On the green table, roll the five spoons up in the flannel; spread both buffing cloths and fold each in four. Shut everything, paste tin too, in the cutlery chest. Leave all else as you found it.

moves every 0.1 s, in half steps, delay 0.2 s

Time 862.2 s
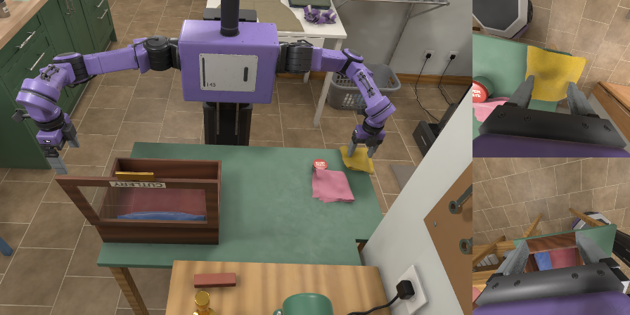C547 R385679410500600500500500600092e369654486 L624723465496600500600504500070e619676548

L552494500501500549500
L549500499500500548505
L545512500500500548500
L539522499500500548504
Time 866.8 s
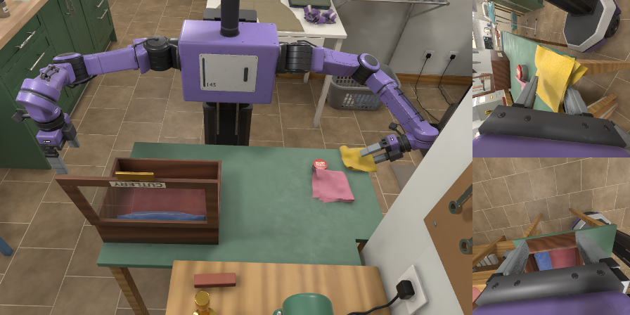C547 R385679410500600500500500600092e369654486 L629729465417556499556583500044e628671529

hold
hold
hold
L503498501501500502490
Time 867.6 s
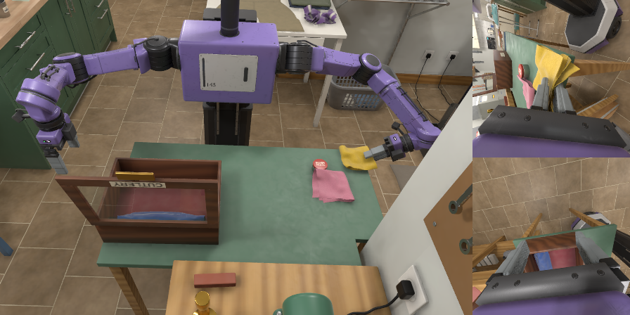C547 R385679410500600500500500600092e369654486 L631728465416554500554584501015e629670528

L507506500
hold
L504504500
hold
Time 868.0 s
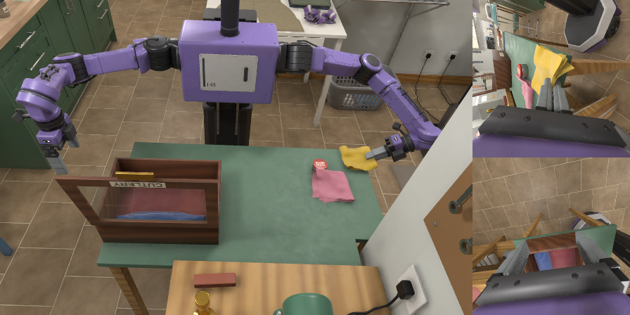C547 R385679410500600500500500600092e369654486 L632729465416555499555584500006e629670527

L503502501
hold
hold
hold
L498492501501500497500
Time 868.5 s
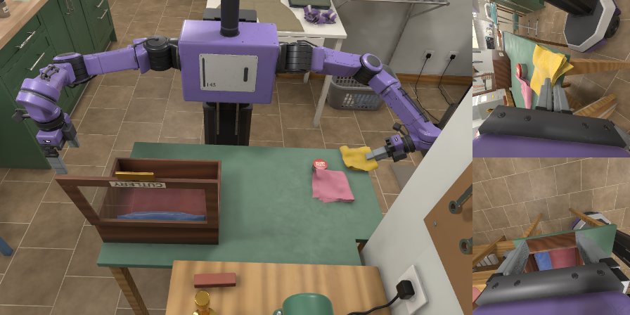C547 R385679410500600500500500600092e369654486 L632729465416555499555584500006e629670526

L497484499501500494500
L496472500500500493500
L493462500499500491500
L488454500501500490500e492504531
L486450500501500490500
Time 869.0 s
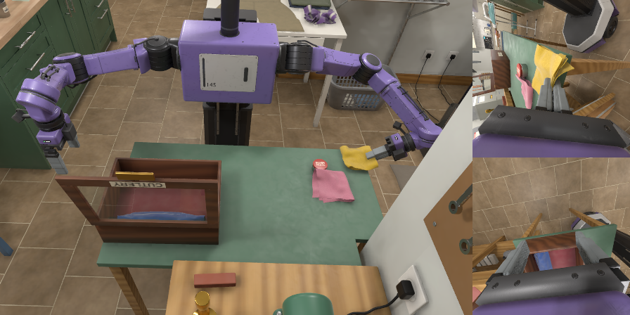C547 R385679410500600500500500600092e369654486 L632727465418557500557582500006e628670529

L483450499501500490500
L483450499501502490500
L482450497499502491500
L480450498499502491500
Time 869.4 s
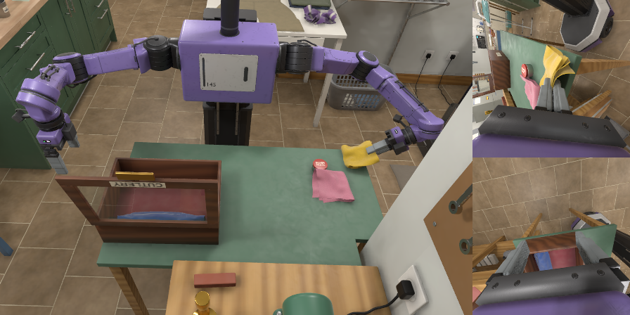C547 R385679410500600500500500600092e369654486 L630719465422562500562578501006e627670534

L480450498500500493500
L478450500500500493500
L477450498500500493500
L476450496500500493500
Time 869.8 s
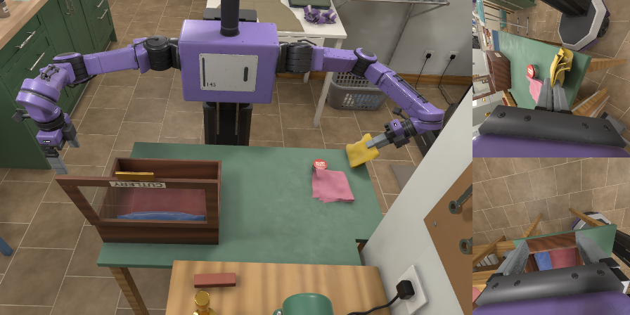C547 R385679410500600500500500600092e369654486 L627711464425566500566575500006e626669537

L474454493500500493500
L471456492500500493500
L469458492500500493500
L466460491500500493500e499498503
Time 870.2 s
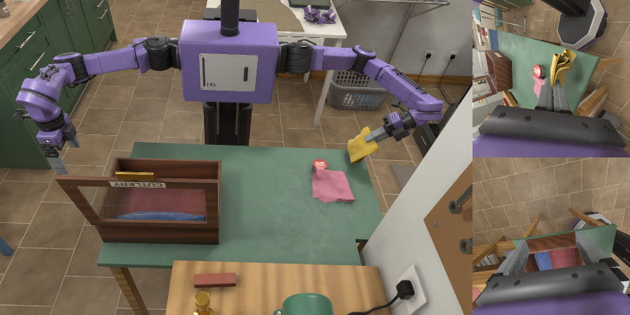C547 R385679410500600500500500600092e369654486 L623704464428569500569572500006e626667539

L465462489500500493500
L463464486500500493500
L463468486
L464474485500500496500
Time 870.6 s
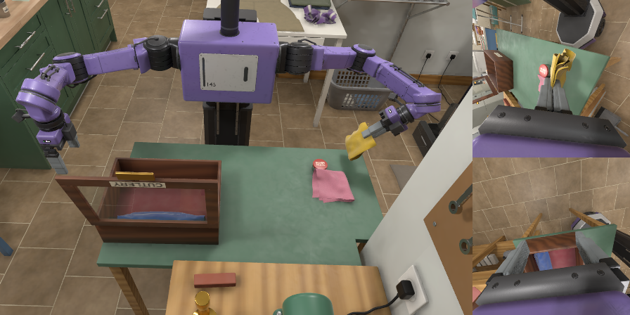C547 R385679410500600500500500600092e369654486 L618697462431572500572569500006e626666540

L469480489501500497500
L475484490501500497500
hold
hold
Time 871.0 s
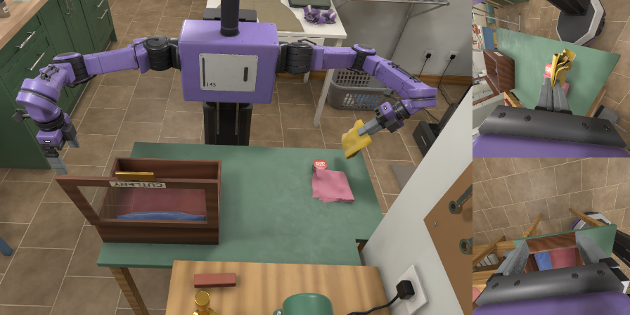C547 R385679410500600500500500600092e369654486 L612693460433574500574567501006e626666540

hold
hold
hold
L488494496
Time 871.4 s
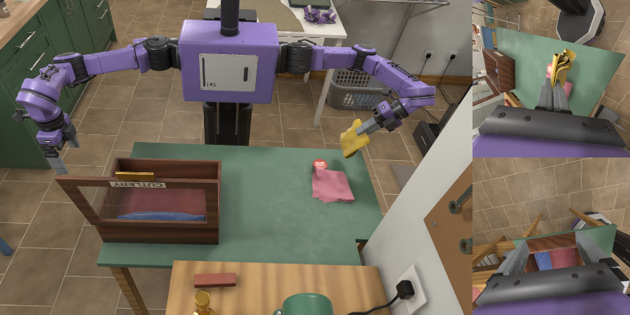C547 R385679410500600500500500600092e369654486 L611692459433575500575567501006e626666539

L473488491
L452478483
L437470479
L425464475
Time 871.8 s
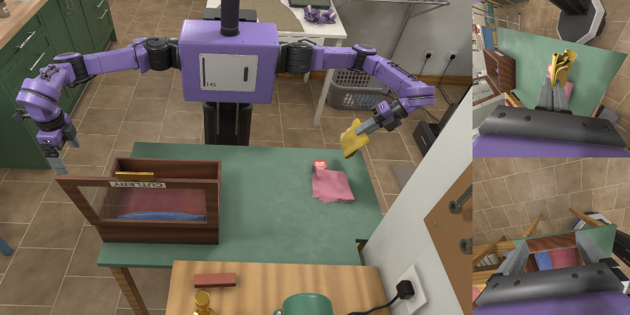C547 R385679410500600500500500600092e369654486 L609691458433575500575567501006e626665539

L416462473
L412464470e509500470
L411466472498502501500
L411470472
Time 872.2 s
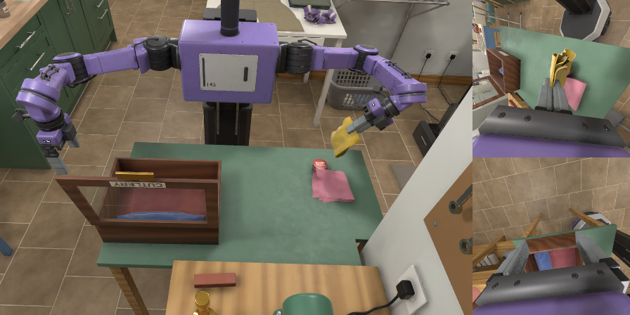C547 R385679410500600500500500600092e369654486 L597686454434575500575566501006e628664535

L409474473
L409478473
L408480471
L408480471
